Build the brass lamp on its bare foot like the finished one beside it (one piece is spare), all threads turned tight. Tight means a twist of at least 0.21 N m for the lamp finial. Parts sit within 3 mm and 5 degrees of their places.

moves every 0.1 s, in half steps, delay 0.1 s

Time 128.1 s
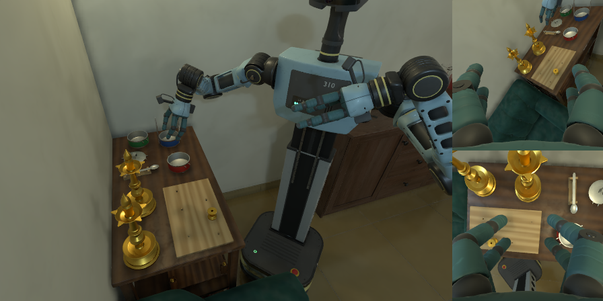C537 R451633455462591480461504592051t519466631i519533631m481533631r481467631e487622531 L548574383419553527552542574112t519566631i519434631m481434631r481566631e642603368

hold
hold
hold
R501500503
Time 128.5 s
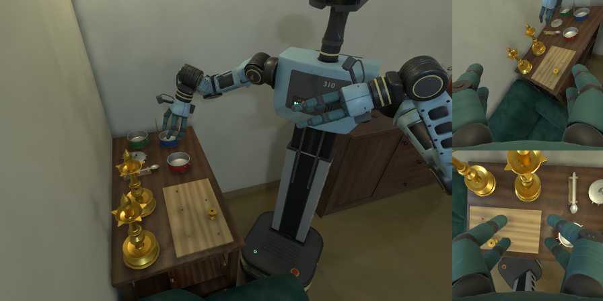C537 R451633455463591481461504592051t519466631i519533631m481533631r481467631e487622531 L549574383419553527552542574112t519566631i519434631m481434631r481566631e643603368

hold
hold
hold
hold
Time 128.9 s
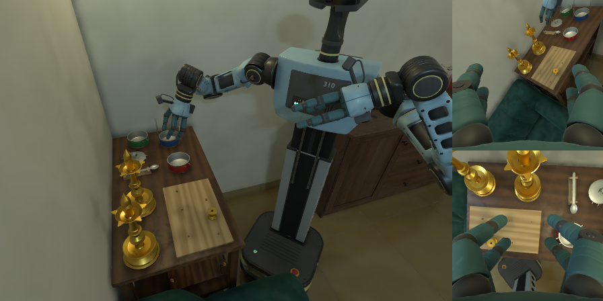C537 R451634455463591481461504592051t519466631i519533631m481533631r481467631e487622531 L549574383419553527552542574112t519566631i519434631m481434631r481566631e643603368

hold
hold
hold
hold
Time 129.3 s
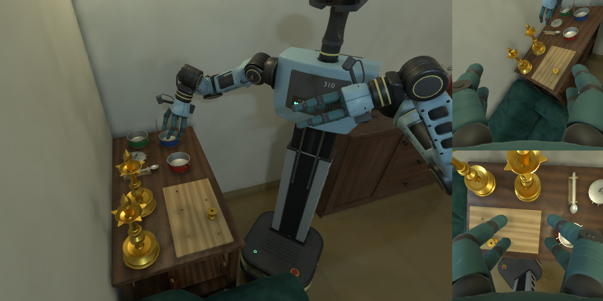C537 R451634455463591481461504592051t519466631i519533631m481533631r481467631e487622531 L549574383419553527552542574112t519566631i519434631m481434631r481566631e643603368

hold
hold
hold
hold
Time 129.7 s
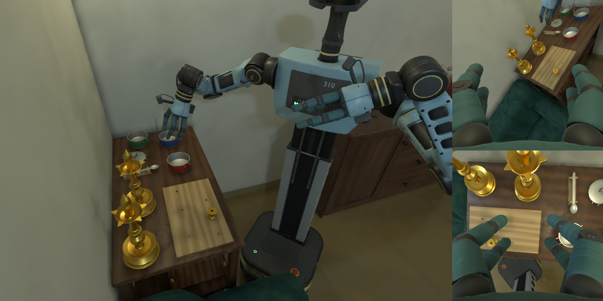C537 R451634455463591481461504592051t519466631i519533631m481533631r481467631e487622531 L549574383419553527552542574112t519566631i519434631m481434631r481566631e643603368

hold
hold
hold
hold
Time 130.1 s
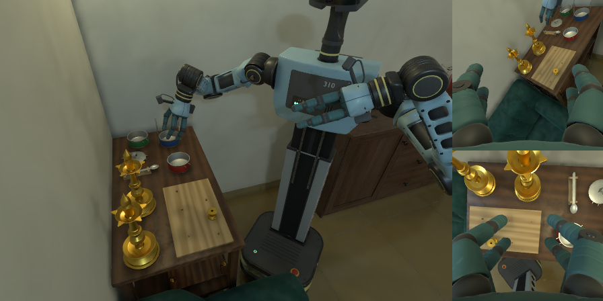C537 R451634455463591481461504592051t519466631i519533631m481533631r481467631e487622531 L549574383419553527552542574112t519566631i519434631m481434631r481566631e643603368

done
